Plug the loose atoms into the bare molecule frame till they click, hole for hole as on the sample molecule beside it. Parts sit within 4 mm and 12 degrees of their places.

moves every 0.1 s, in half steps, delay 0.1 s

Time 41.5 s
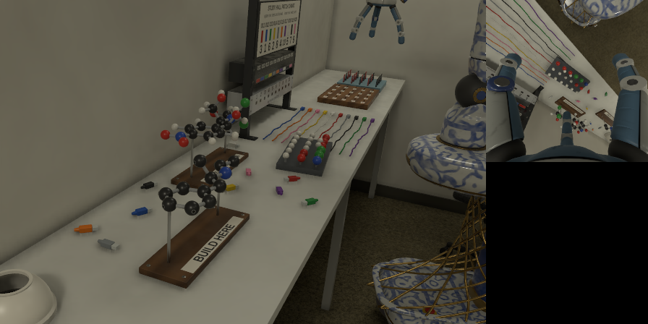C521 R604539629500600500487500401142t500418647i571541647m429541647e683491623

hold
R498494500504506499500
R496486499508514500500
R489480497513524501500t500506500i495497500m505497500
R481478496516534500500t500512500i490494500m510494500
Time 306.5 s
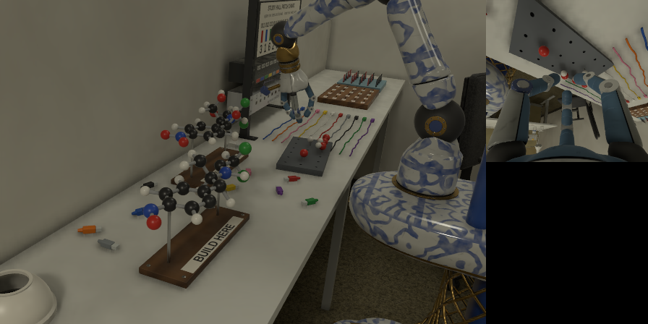C521 R551599604531594515515480597027t500479646i518511647m481511646e585502548

R532552564502496489500
R526548549502496491500
R521540534502496493500
R516532523
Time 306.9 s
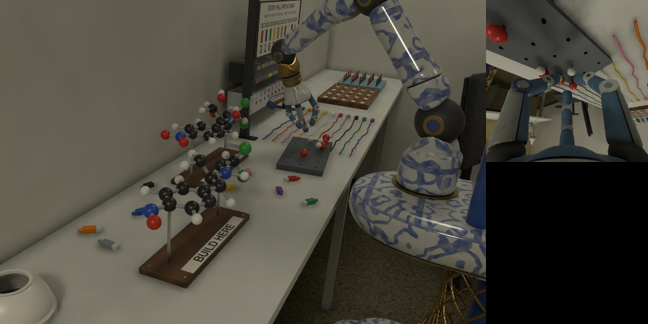C521 R558611619539591516510479597027t500479646i518511647m481511646e578510558

R511520510
hold
hold
R500498500
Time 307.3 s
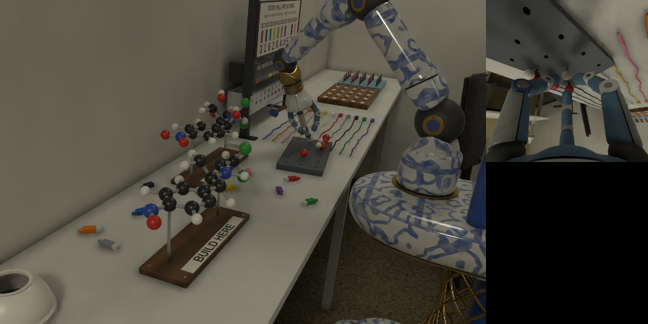C521 R561615622540590517509478597027t500479646i518511647m481511646e576512560

hold
R502506501500500498500
R505514503
R507518504
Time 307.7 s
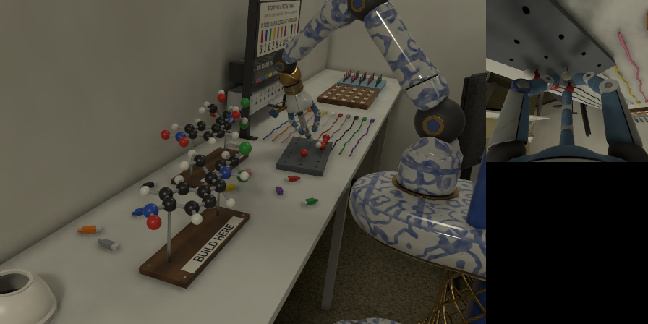C521 R561616622541590517508478597027t500479646i518511647m481511646e576512560

R511520503
R509520502
R507516502
R505510503
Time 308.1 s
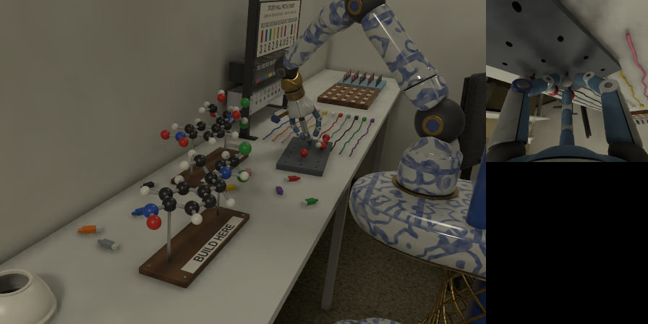C521 R563621623541590517508478597027t500479646i518511647m481511646e575514562

R502506501
hold
hold
Rt500504500i496498500m503498500
Ri496497500m504498500
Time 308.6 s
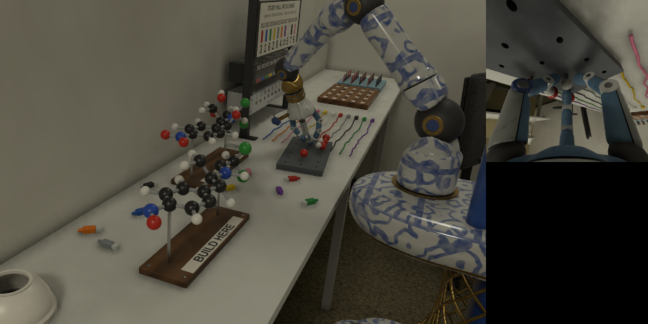C521 R563622623541590517508478597027t500479646i518511647m481511646e575514562

Rt500504500i495497500m504498500
Rt500504500i495497500m504498500
Rt500504500i495497500m504498500
Rt500502500i497499500m502499500
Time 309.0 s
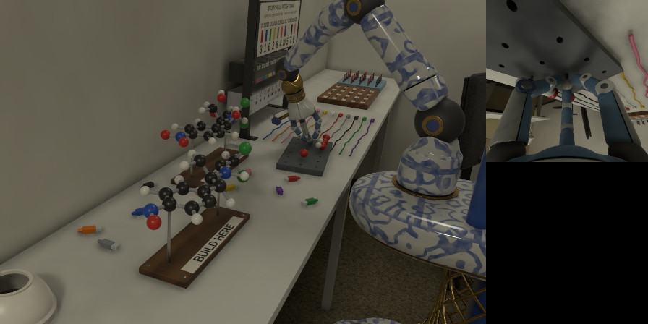C521 R563622623541590517508478597017t500483646i514508647m485509647e575514562

Rt500503498i494497496m506497497
Rt500508496i488493493m512493493
Rt500512493i484490489m517490489
Ri485491490m516491490
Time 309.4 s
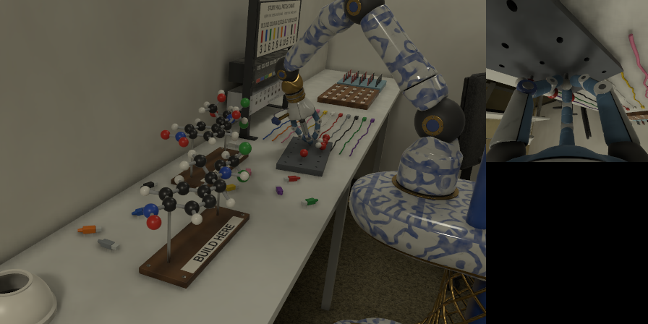C521 R563622623541590517508478597014t500485646i512507647m486508646e575514562

Rm515491491
hold
Ri486492491
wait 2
R500488500
R500476500
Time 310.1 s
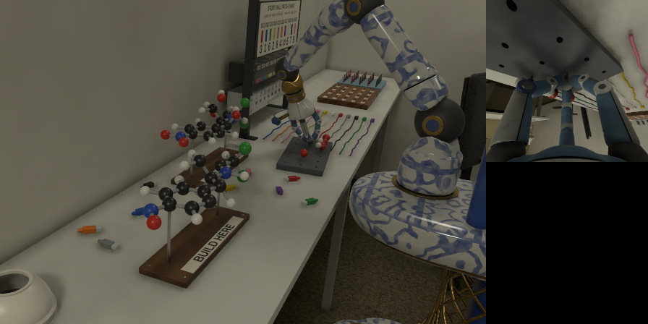C521 R563622623541590517508478597013t500485646i511506646m487507646e575514562

R499466494502496501500
R496458484507494504500
R491450463514490507500
R485446440516486508500
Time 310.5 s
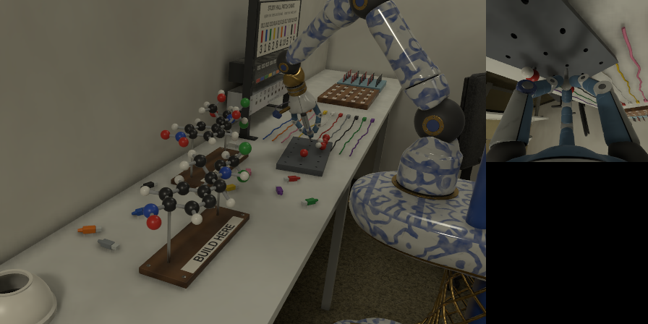C521 R563615622539590520506476597012t500485646i511506646m487507646e578510558

R478448419519484510500
R477454405521482509500
R477462396521480509500
R477468395521480511500
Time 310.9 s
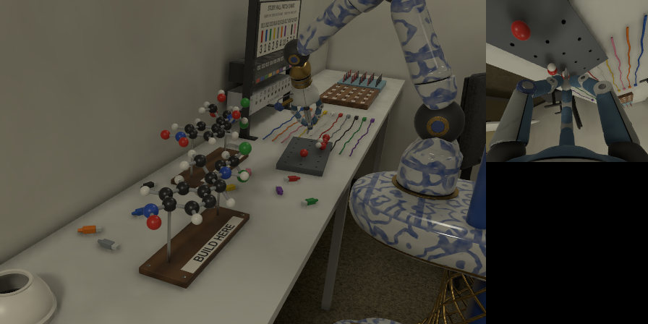C521 R558604605528588538496461592012t500485646i511506646m487507646e589498541

R476472393519480512500
R478476390519480510500
R480480390519480510500
R480484390517480510500
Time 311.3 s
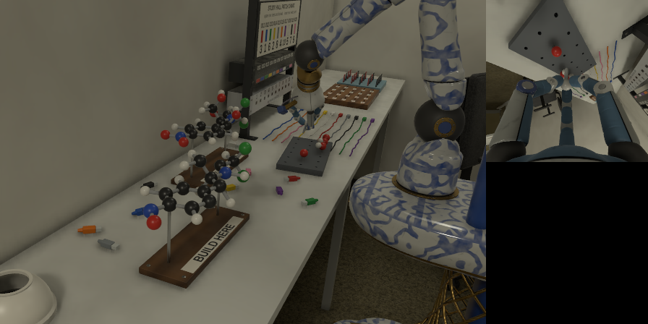C521 R553597582513582555486446583012t500485646i511506646m487507646e603493529

R480486390517480512500
R480490390519480512500
R480492390519480510500
R480496390517480510500
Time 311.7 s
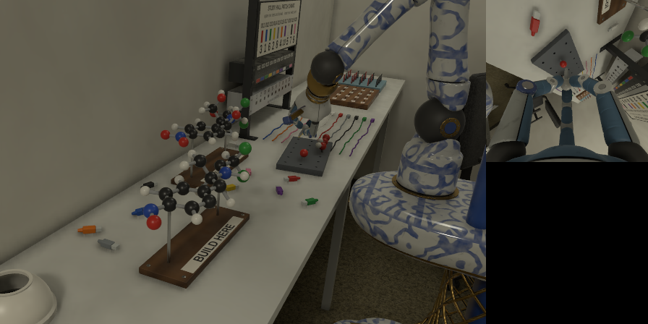C521 R548594558496573568479433571012t500485646i511506646m487507646e608492524

R480498390517480512500
R480500390517480512500
R480502390517478512500
R478502392520478514500
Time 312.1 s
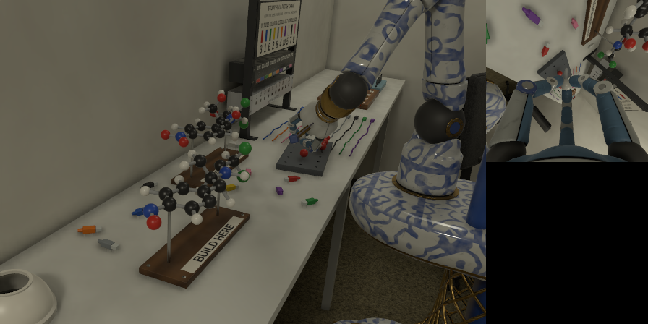C521 R543592534478561576476421557012t500485646i511506646m487507646e601493516

R478504392520480514500e439532443
R476508393518480516500e441538436
R475508395518478516500
R475508395520478516500
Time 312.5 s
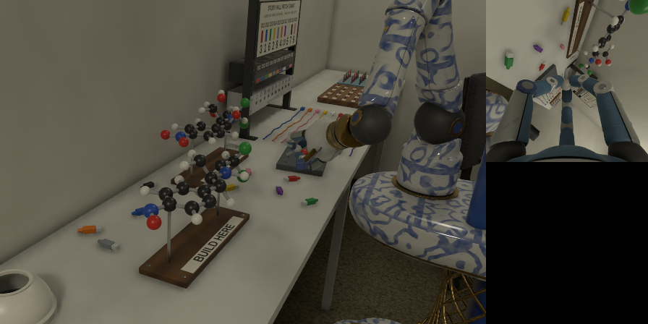C521 R537593510459546579478411541012t500485646i511506646m487507646e589500503

R473512395521478518500
R469512396519478520500
R467512399519480520500
R465514399522480522500e501570409
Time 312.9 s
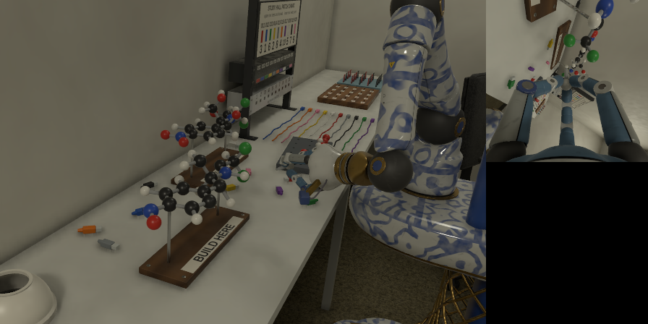C521 R530594486442528576485404523012t500485646i511506646m487507646e581512485

R460516401522480523500e526572403
R456516404522478523500i487492492m515490491e537576407
R451514409520480524500e528582421
R449514418520480524500e525584434
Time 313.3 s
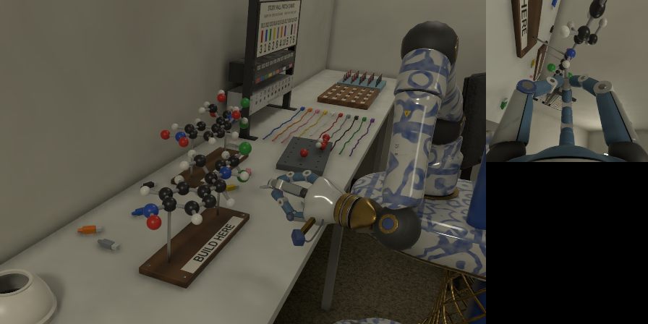C521 R521597464429505570499400506012t500485646i511506646m487507646e584529465

R449514434517482521500e515578451
R451510450515486519500
R452506472512490516500
R458504489509492510500
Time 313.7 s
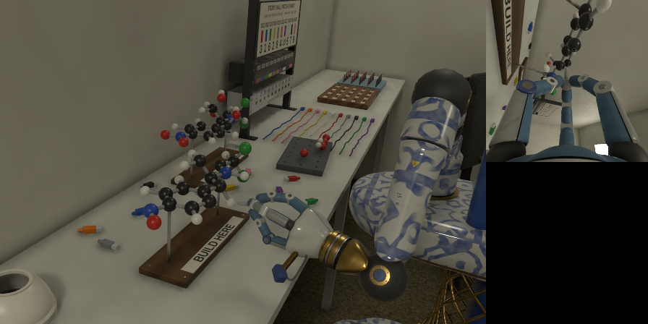C521 R510599448422484561515401494013t500485646i511506646m487507646e587547453

R475500500
R490498502502498501500
R499498502502498500500
hold
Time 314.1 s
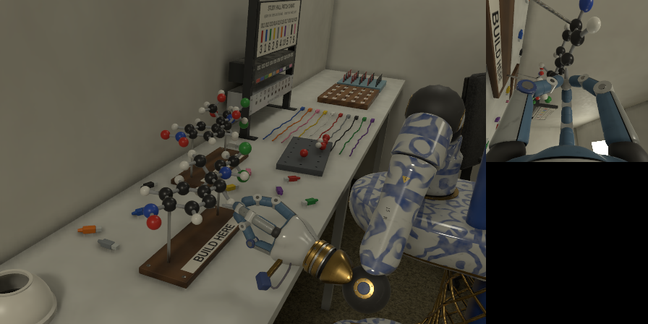C521 R505600446421478558521403491013t500485646i511506646m487507646e585552452

hold
hold
hold
R494498499500506500500
R488498501500510500500
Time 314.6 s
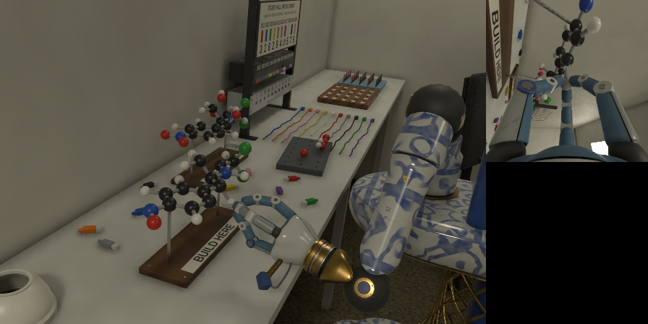C521 R505600446421478557520403491013t500485646i511506646m487507646e586551452

R488498501
R492498502
R494500501
R492500502
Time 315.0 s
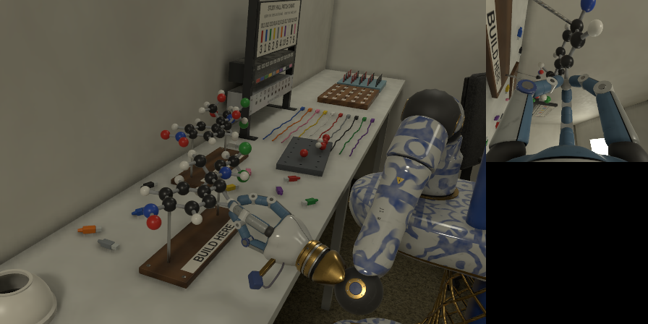C521 R503599447423478560520403490013t500485646i511506646m487507646e584554453

R493500504
R495500503
R496500501
hold
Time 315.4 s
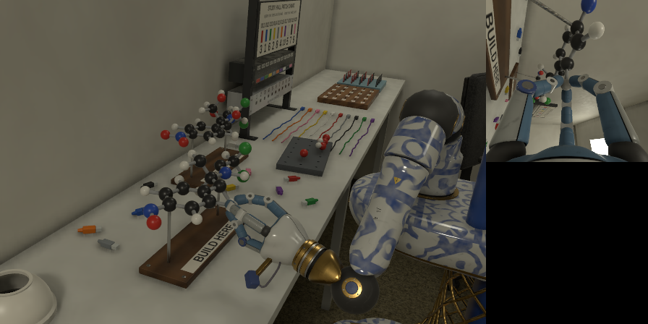C521 R501599447423478560520403490013t500485646i511506646m487507646e583554453

hold
R490498502t499516492i483490489m520487487
R481498505t499527483i469482475m532480472
R479500505t499535473i461477459m541476455
